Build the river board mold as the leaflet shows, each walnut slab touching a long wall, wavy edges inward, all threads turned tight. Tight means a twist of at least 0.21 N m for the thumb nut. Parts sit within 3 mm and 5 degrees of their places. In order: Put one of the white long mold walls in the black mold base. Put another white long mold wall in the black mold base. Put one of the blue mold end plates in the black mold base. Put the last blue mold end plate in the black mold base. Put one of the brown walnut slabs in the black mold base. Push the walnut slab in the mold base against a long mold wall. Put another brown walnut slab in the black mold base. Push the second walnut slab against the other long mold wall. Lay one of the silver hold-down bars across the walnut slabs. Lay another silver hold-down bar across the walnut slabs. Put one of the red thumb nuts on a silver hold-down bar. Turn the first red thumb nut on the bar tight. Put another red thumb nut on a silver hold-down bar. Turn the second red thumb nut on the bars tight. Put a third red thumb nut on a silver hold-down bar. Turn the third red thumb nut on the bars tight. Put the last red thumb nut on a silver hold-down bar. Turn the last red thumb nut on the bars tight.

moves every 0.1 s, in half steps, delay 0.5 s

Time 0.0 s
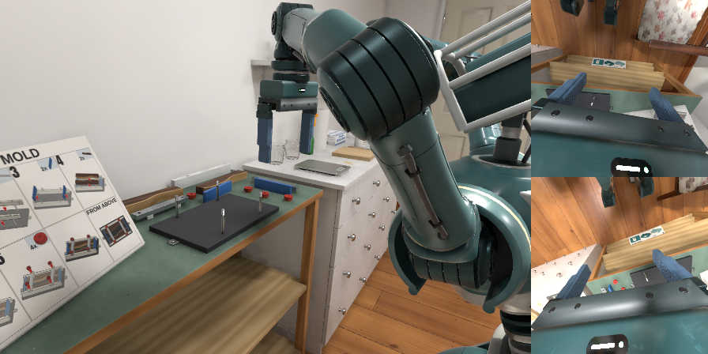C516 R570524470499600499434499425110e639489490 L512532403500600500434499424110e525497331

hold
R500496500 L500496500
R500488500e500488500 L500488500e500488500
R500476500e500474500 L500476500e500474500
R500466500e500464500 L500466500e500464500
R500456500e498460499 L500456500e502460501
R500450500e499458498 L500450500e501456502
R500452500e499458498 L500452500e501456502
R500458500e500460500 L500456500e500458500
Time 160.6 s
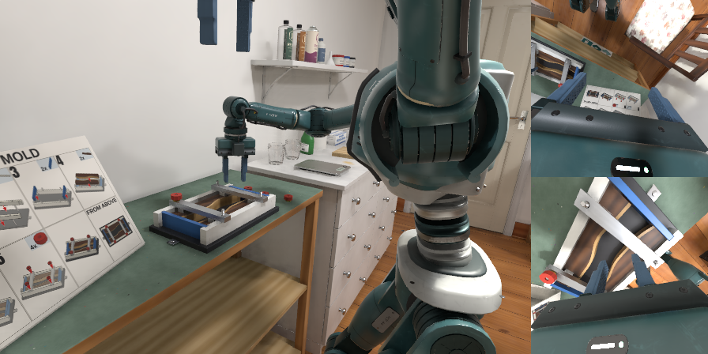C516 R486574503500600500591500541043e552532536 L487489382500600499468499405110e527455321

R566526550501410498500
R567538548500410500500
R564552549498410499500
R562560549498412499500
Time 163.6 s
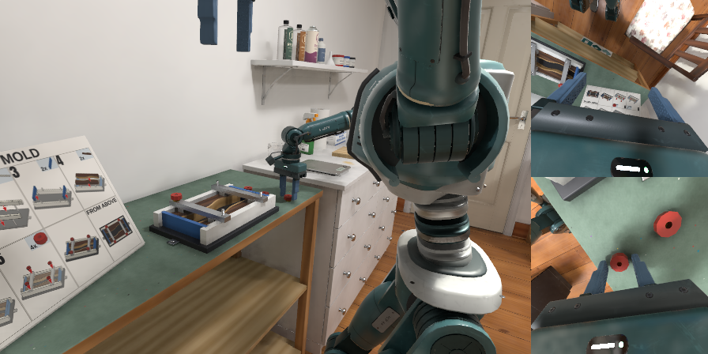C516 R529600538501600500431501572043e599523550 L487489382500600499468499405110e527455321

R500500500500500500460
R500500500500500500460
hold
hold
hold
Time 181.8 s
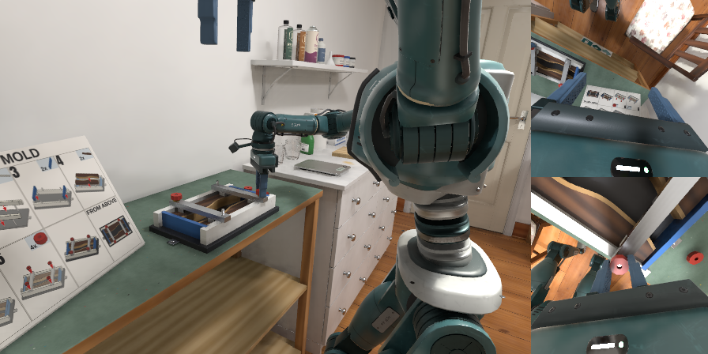C516 R504584498501600500497500600029e564536541 L487489382500600499468499405110e527455321

R498498499499610498500
R498498499501610498500
R498498499501612498500
R498498499499612498500
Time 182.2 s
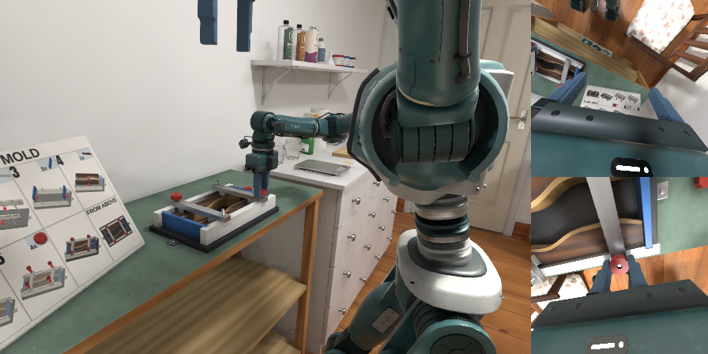C516 R504584498500600500573500569029e564539540 L487489382500600499468499405110e526455321

R498498499499604496500
R498498499499564498500
R498496499499522498500
hold
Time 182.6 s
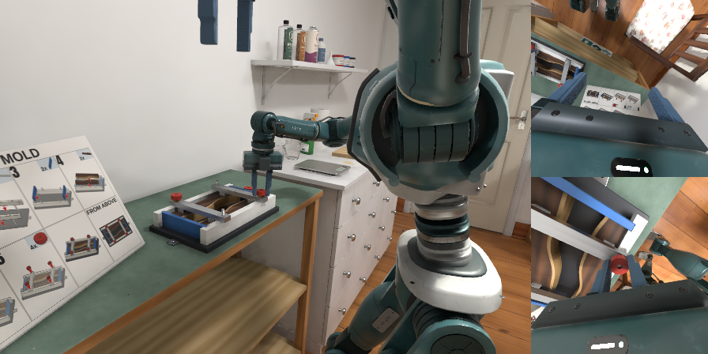C516 R504584498500600499600500502029e565541539 L487489382500600499468499405110e527455321

hold
R498496499498496499513
R498498499498486499500
R500498500498450499500
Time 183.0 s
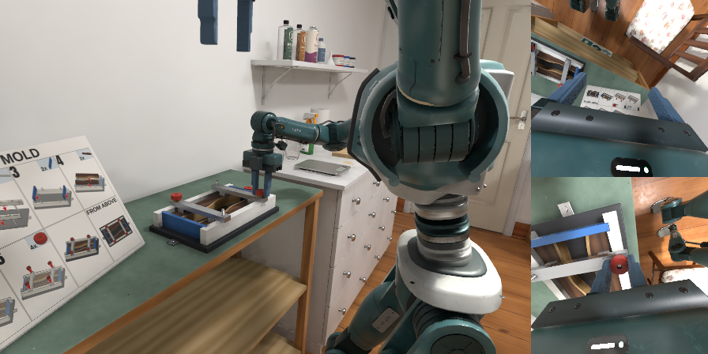C516 R504584498500600500583500445029e565544538 L487489382500600499468499405110e527455321

R502502501500414500500
R502502501500396500500
R500502500500392500500
R500500500499390502500
R500500500499390502500
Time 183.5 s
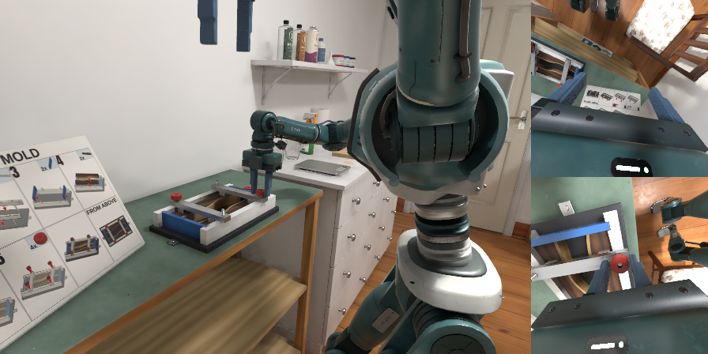C516 R504583498500600500585500448040e565544538 L487489382500600499468499405110e527455321

R500500500499390502500
R500500500499388502500
R500500500500388500500
R500500500500390500500
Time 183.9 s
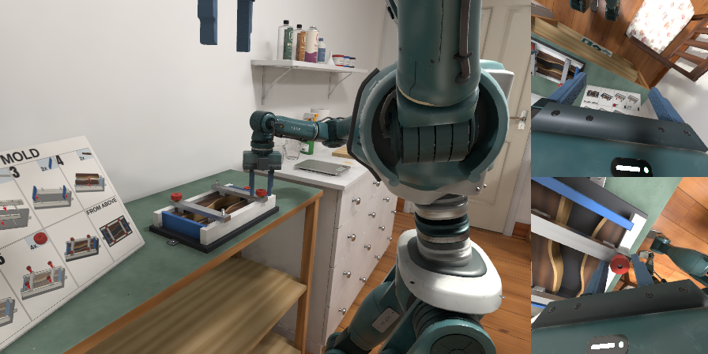C516 R504584498501600500596499529042e564540539 L487489382500600499468499405110e527455321

R500500500499390502500
R500500500499390502500
R500500500499388502500
R500500500498388501500
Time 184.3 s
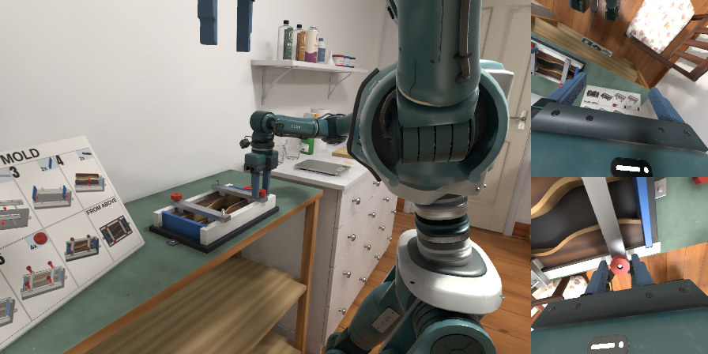C516 R504584498501600499551500586042e564538540 L487489382500600499468499405110e527455321

R500500500500390500500
R500498500499390502500
R500500500499390502500
R499500502499390502500
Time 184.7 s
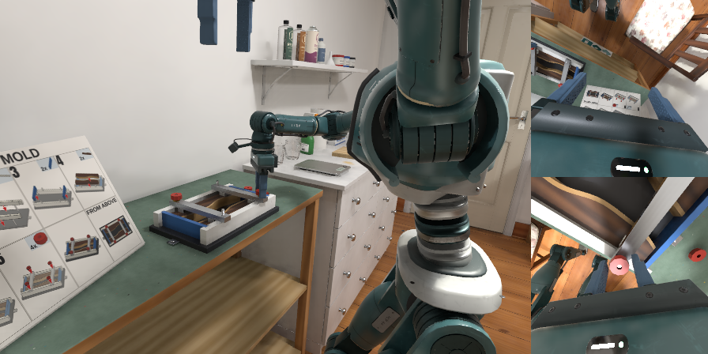C516 R504584498501600500470501595042e564536541 L487489382500600499468499405110e527455321

R500500500500388500500
R502500501500388500500
R500500500499390502500
R500500500499390502500e499484504
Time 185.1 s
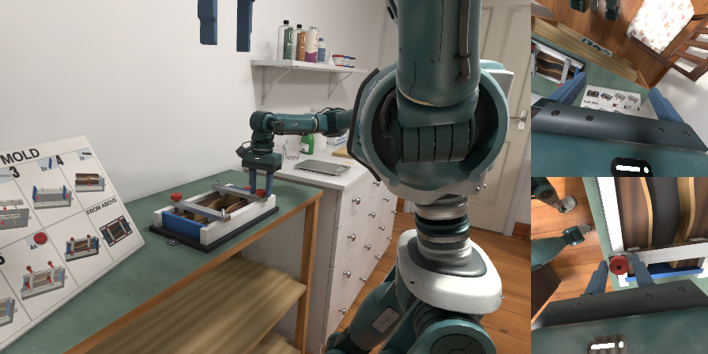C516 R504584497501600499409501541042e563533542 L487489382500600499468499405110e527455321

R500500500500388500500
R500500500500390500500
R501500498498390501500
R500498500499398502481
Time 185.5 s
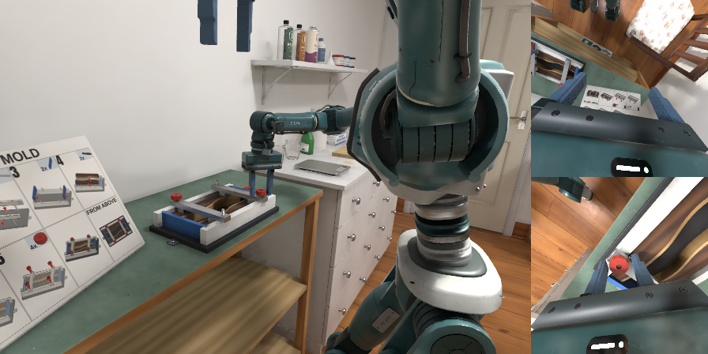C516 R504584498501600499409501458042e563531542 L487489382500600499468499405110e527455321

R500500500500438500500
R500502500500490500500
R500500500500544500500
R500500500501586498500
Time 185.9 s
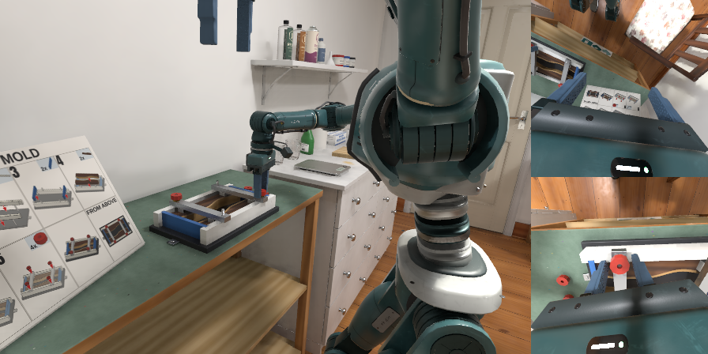C516 R504584498501600499481499402042e563528543 L487489382500600499468499405110e527454321

R500500500501604498500
R500500500501610498500
R500500500501610498490
R500500500501610498500
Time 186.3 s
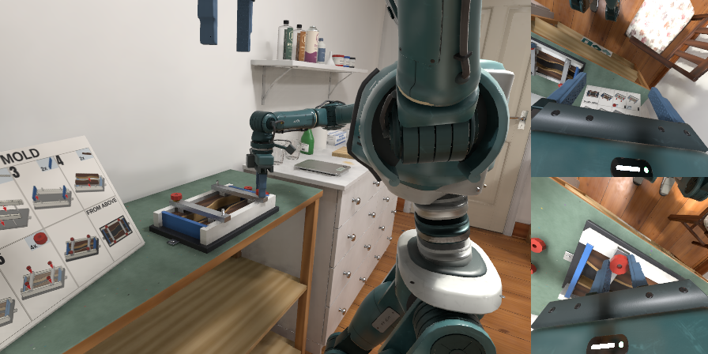C516 R504584498501600499516499401029e563528543 L487489382500600499468499405110e527454321

R500500500501610498500
R500500500501612496500
R500500500501612496500e498502499
R500500500501610496500
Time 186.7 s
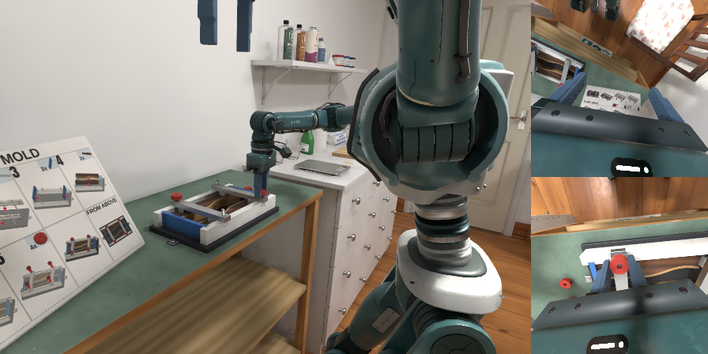C516 R504584498500600499437499422029e563530543 L487489382500600499468499405110e527455321

R498500499499610496500
R498500499499612498500
R498498499499612498500
R498498499499610498500
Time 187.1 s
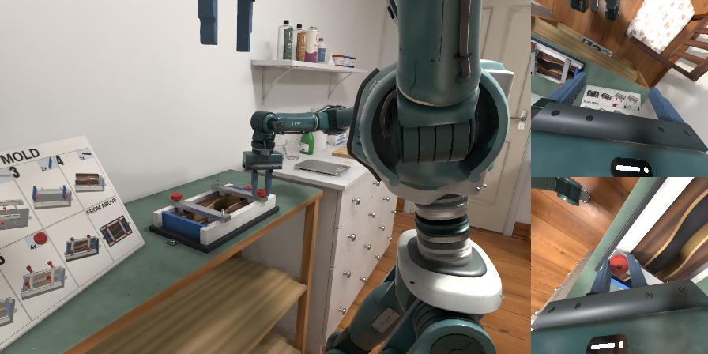C516 R504584498500600499400500495029e564532542 L487489382500600499468499405110e527455321

R498498499499610498500
R498498499499612498500
R498498499499612498500
R498498499500610500500
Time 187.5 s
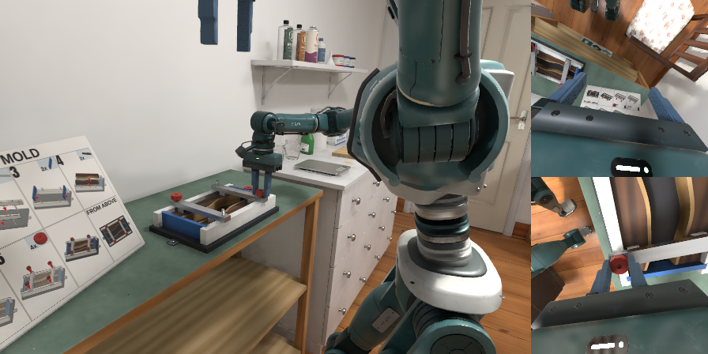C516 R504584498500600500423500564029e564533542 L487489382500600499468499405110e527455321

R498498499501612498500
R498498499501612498500
R498498501501610498500
R498498501501610498500
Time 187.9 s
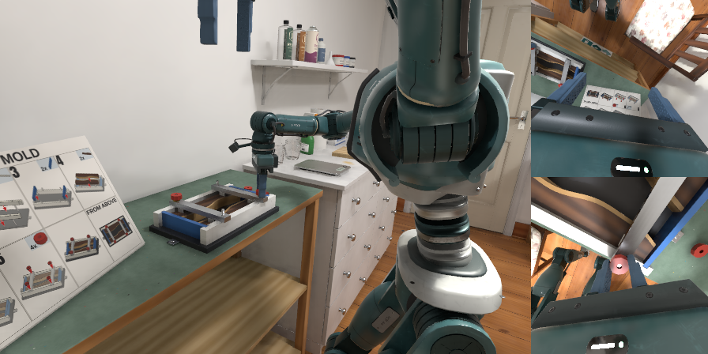C516 R504584498501600499507500600029e564537541 L487489382500600499468499405110e527455321

R498498501501612498500
R498498501501612496500e497508495
R498498501499610496500
R498498499499602498500
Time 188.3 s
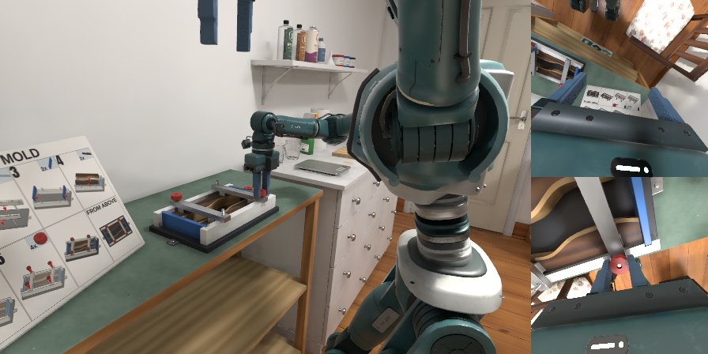C516 R504584498501600499573500569029e564539540 L487489382500600499468499405110e527455321

R498498499499564498500
R500498500499522498500
hold
hold
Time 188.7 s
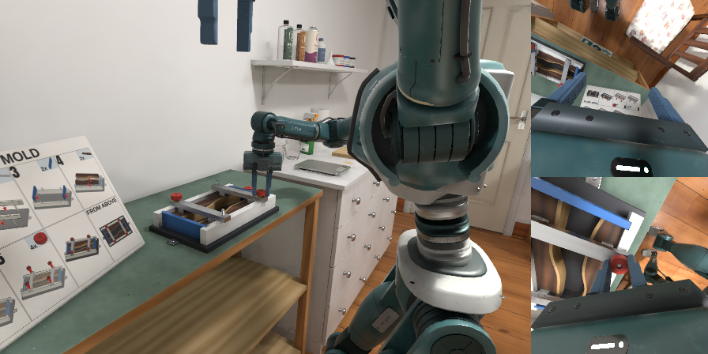C516 R504584498500600499598500481029e565542539 L487489382500600499468499405110e527454320

R498498499499496498513
R498498499499486498500
R500498500498452499500
R502502501500414500500
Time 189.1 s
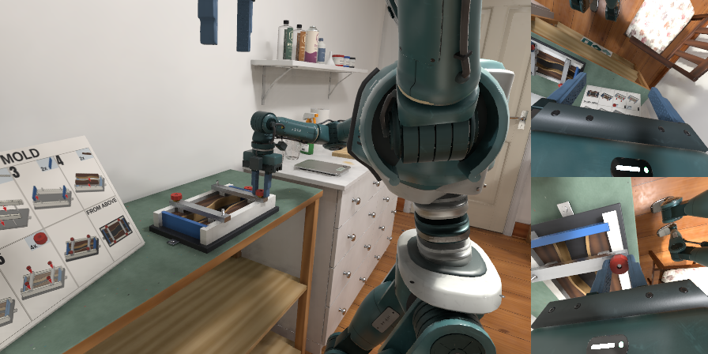C516 R504584498500600500584500445029e565544538 L487489382500600499468499405110e526454320

R500502500500396500500
R500500500499390502500
R500500500499388502500
R500500500499386502500
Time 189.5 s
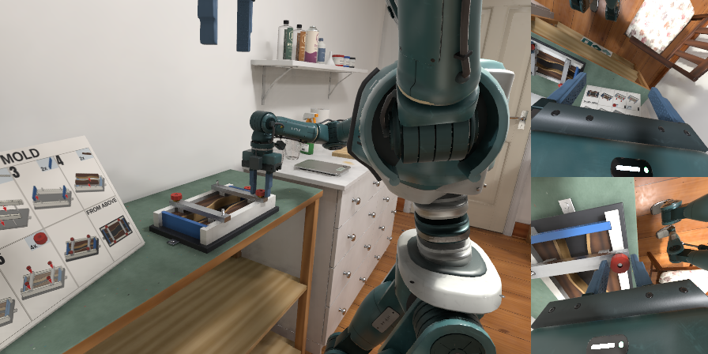C516 R504584497501600499588499453042e565543538 L487489382500600499468499405110e526454320

R500502500499388502500
R500500500499388502500
R502500501500388500500
R502500501500388500500
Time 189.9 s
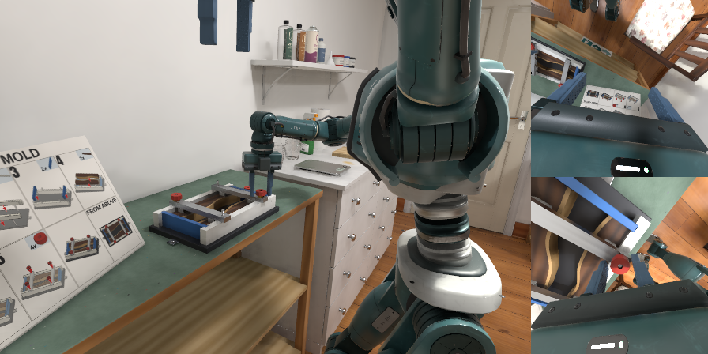C516 R504584498501600499595500530042e564541539 L487489382500600499468499405110e526454320

R500500500499388502500
R500500500499388502500
R500498500499388502500
R500500500499388502500
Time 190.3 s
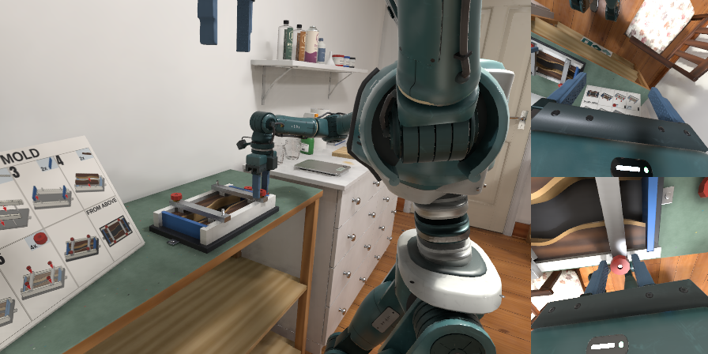C516 R504584498501600499540501592042e564538540 L487489382500600499468499405110e526454320

R500500500499388502500
R500500500500388500500
R500500500500388500500
R500500500498388501500
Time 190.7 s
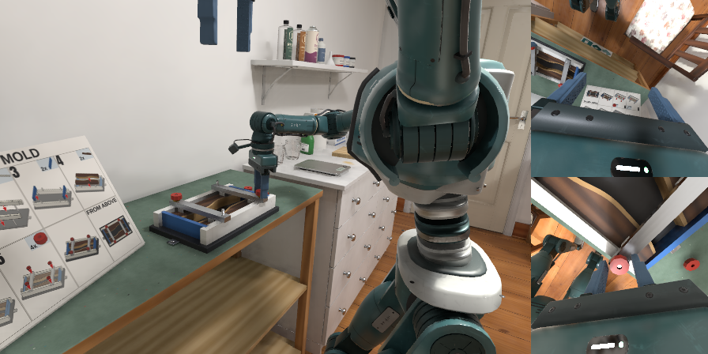C516 R504584498501600500457501590042e564535541 L487489382500600499468499405110e526454320

R499500502498388501500
R499500502499386502500
R500500500499388502500
R501500498500396500477
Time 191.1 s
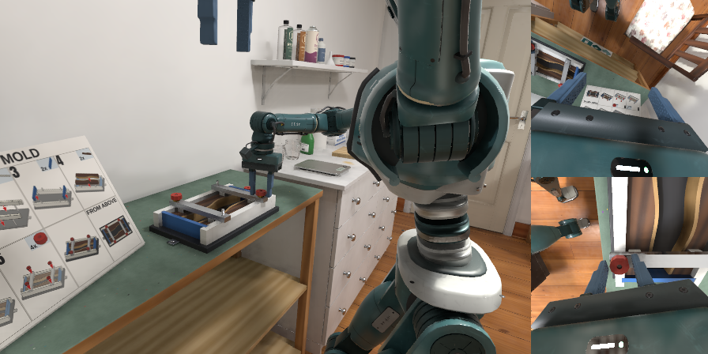C516 R504584498501600500401501516042e563532542 L487489382500600499468499405110e526454320

R500500500500438500500
R500500500500490500500
R500500500500544500500
R500500500500586500500
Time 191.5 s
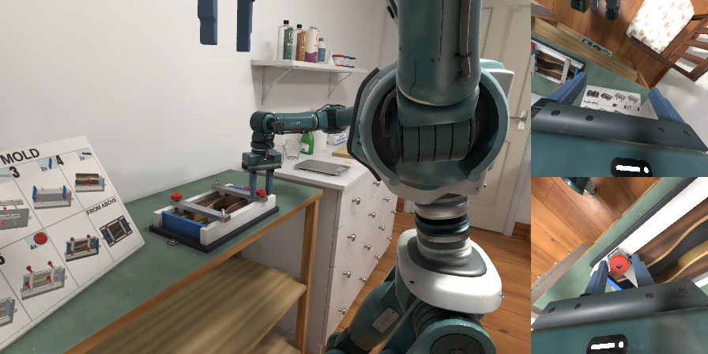C516 R504584498501600499424500436042e563530542 L487489382500600499468499405110e526454320

R500500500501604498500e500502500
R500500500501608498500
R500498500501610498500
R500498500501612496500
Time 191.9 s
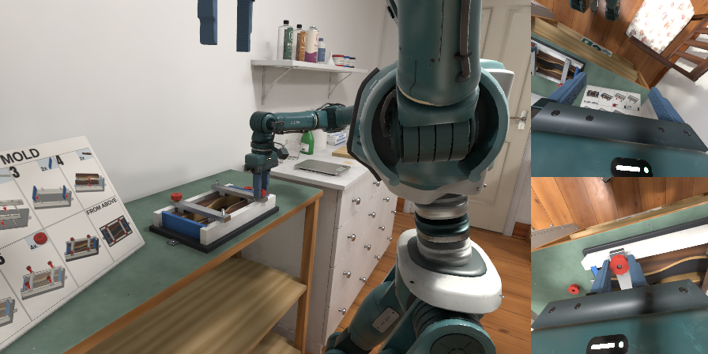C516 R504584498501600499432500426029e563530542 L487489382500600499468499405110e526454320

R500498500501610496500
R498498499499610498500
R498498499499612498500
R498498499499610498500
